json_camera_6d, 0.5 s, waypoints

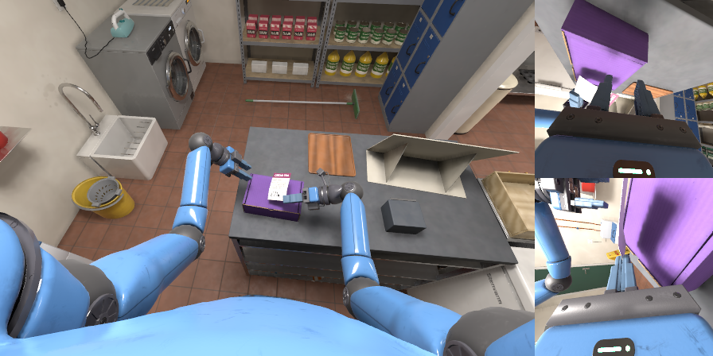R 71 79 820, -91 14 38, 40 20 89, 0. L -79 -21 878, 62 40 68, -7 -83 55, 40. Base. Camera 866, 0 -55 -84
{"right": {"position": [0.071, 0.079, 0.820], "rotation": [-0.048, -0.969, 0.244, 0.402, 0.204, 0.892], "gripper": 0.000}, "left": {"position": [-0.079, -0.021, 0.878], "rotation": [-0.785, 0.386, 0.485, -0.068, -0.832, 0.551], "gripper": 0.040}, "base": [0.000, 0.000, 0.000]}

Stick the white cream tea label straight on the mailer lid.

{"right": {"position": [0.061, 0.097, 0.848], "rotation": [-0.009, -0.874, 0.486, 0.403, 0.441, 0.802], "gripper": 0.000}, "left": {"position": [-0.077, -0.021, 0.882], "rotation": [-0.785, 0.383, 0.487, -0.066, -0.833, 0.549], "gripper": 0.040}, "base": [0.000, 0.000, 0.000]}
